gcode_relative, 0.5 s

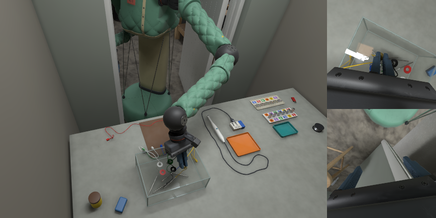R 306 -158 674, 13 10 -99, -18 98 8, 110. L 969 635 918, 25 36 -90, 82 -57 0, 8. Camera 1409 685 1678, -65 -23 -72, -39 92 6

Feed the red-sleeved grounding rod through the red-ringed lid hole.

T2 G91 G1 X-12.7 Y-18.9 Z30.5 A-0.2 B0.2 C1.2 S11.7
